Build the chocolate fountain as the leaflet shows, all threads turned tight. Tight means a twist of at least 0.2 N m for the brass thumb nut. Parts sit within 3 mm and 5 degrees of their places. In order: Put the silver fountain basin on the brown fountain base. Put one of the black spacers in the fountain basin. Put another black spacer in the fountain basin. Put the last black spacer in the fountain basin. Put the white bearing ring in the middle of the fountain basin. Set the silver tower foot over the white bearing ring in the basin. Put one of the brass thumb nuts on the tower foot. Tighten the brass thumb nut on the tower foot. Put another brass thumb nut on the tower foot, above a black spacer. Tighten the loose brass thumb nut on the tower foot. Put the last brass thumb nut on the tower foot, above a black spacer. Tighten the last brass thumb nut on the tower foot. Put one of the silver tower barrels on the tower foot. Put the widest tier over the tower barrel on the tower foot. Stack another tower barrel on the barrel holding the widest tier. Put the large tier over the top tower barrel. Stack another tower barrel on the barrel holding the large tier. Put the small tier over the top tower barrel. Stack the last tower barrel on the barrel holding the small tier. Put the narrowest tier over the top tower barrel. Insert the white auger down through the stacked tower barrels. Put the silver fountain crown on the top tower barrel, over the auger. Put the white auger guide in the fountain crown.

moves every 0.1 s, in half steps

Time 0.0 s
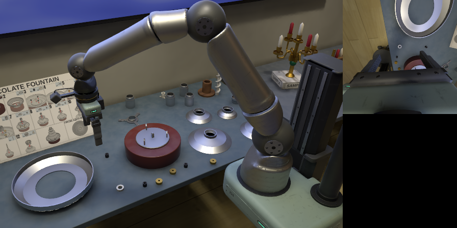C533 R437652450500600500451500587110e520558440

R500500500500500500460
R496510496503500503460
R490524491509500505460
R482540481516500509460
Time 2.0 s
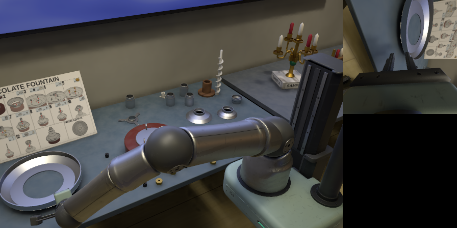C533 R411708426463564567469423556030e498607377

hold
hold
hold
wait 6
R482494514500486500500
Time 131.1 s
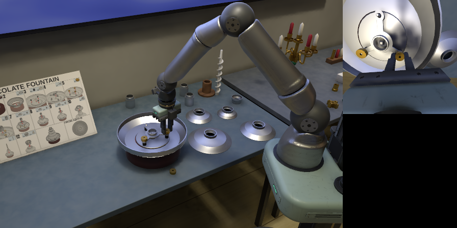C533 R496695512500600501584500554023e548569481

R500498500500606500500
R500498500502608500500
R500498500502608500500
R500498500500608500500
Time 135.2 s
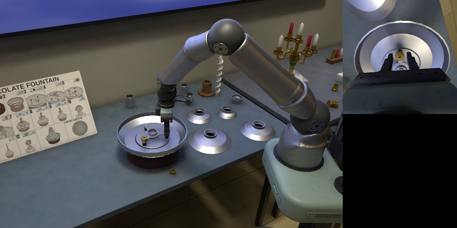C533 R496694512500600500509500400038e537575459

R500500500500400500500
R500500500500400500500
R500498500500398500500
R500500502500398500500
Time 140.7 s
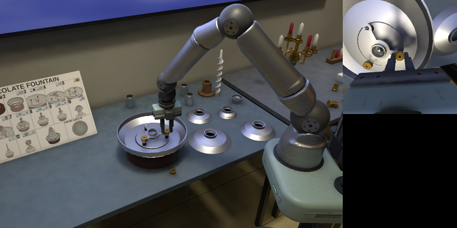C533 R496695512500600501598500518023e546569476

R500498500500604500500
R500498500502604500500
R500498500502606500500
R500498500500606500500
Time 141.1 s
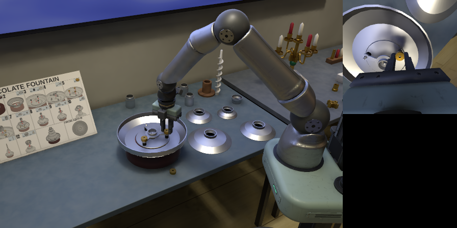C533 R496695512501600500580500440023e542571468

R500498500500600500500
R500498500500582500500
R500498500502564500500
R500498500502556500500
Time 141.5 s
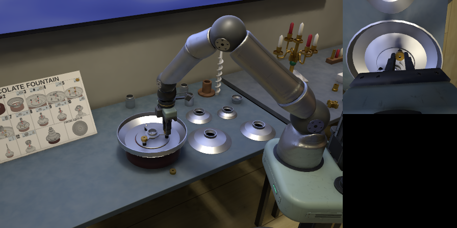C533 R496695512501600500534500406023e539574462

R500498500500554500500
R500498500500554500500
R500498500500552500500
R500498500500532500500
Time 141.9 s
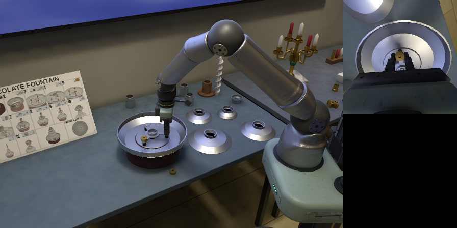C533 R496695512501600500494500400023e537575458

R500498500502512500500
hold
R500498500500504500500
hold
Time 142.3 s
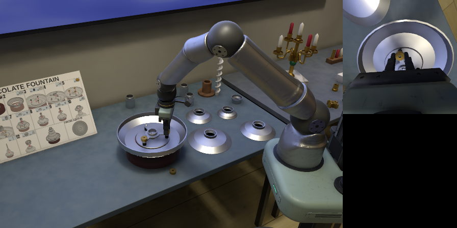C533 R496695512500600500485500401023e536576458

R500498500500502500514
hold
hold
hold
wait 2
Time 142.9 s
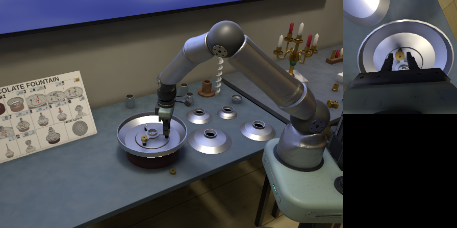C533 R496694512500600500484500401037e536576458

R500480498500500500510
R503462496500496500500
R507456485499476496500
R509462475500456490500
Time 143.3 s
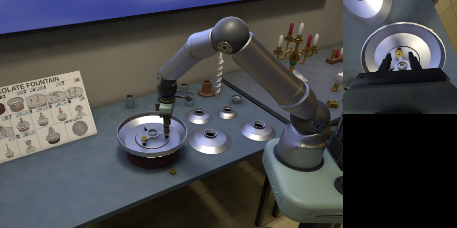C533 R497688510501600500492500400047e540572456

R511476467500444488500
R513490466503440486500
R513498466503438486500
R511500464505436487500
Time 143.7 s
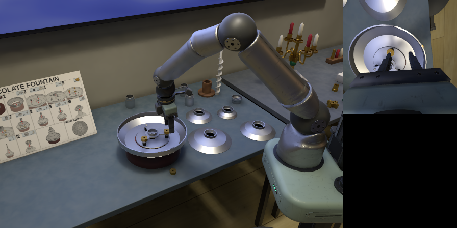C533 R499684503510599504536500407047e543569452

R511500465507436487500
R511500465508438489500
R511500465510438490500
R509498467510438490500
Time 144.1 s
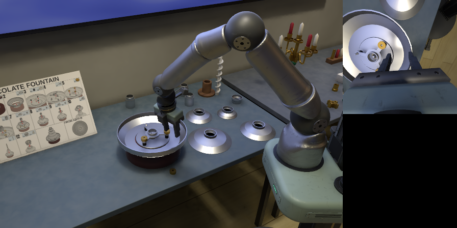C533 R502684495514598517576500435047e547566445

R507498467512438492500
R507500467511438494500
R507500467513438496500
R506500469513438496500
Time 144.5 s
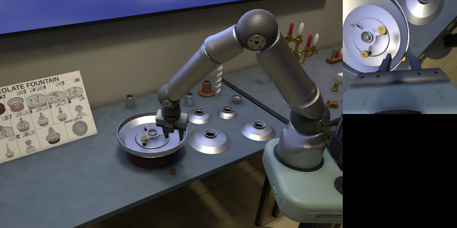C533 R503684488507595531598500479047e552563438

R505498466515438499500
R503500464514438501500
R503502462512438502500
R503510466512440502500
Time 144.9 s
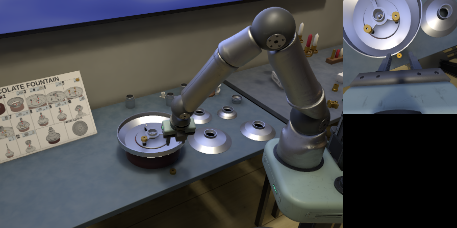C533 R504684480489591540596500527047e560559430

R502542470511450504500
R501574476507462504500
R500592488504480503500
R500592498
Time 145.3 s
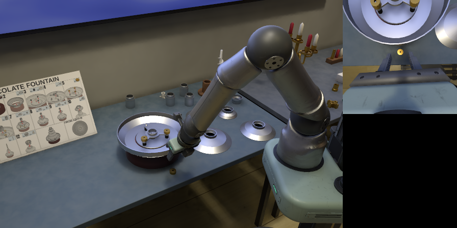C533 R504698475475588540584500554047e553569418

R500574500500500500500
R500550500
R500526500
hold
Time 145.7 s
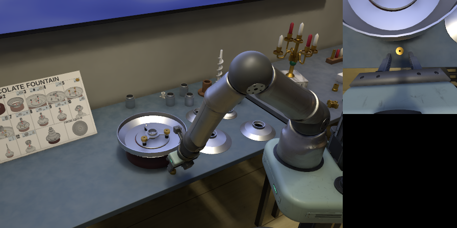C533 R504710475475588540584500554047e545580414

hold
hold
hold
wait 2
R497512504
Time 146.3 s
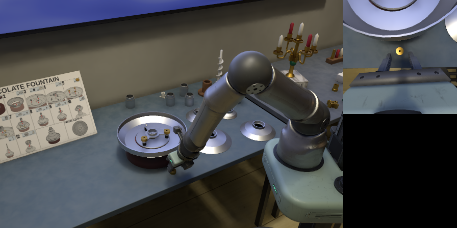C533 R504710475475588540584500554047e545580414

R494522509500498500500
R491528513
R491528513
R494524509
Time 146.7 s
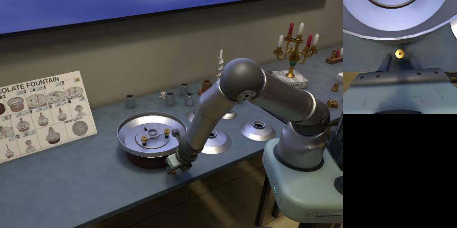C533 R502716477474588540584500554047e540586415

R496518507
R497510505
hold
hold
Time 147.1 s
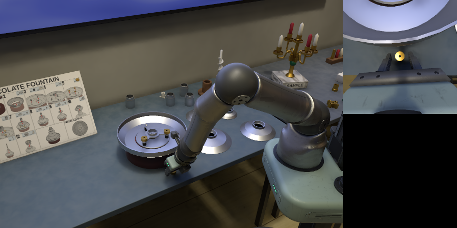C533 R502719478474588540584500554047e538588415

hold
R500500500500500500465
hold
hold
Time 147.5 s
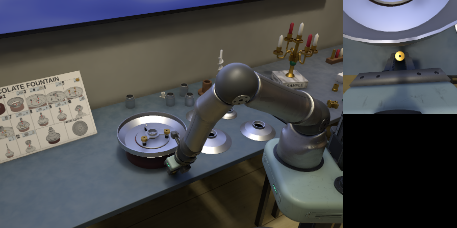C533 R502719478474588540584500554025e538588415

hold
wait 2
R503480496
R503456495
R506434489
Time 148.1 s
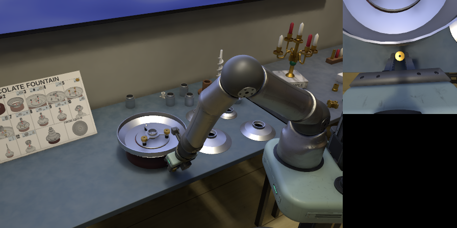C533 R502712478474588540584500554025e541583416

R509418485
R508404489
R502398498500500500500
R493398505500494500500e577418556
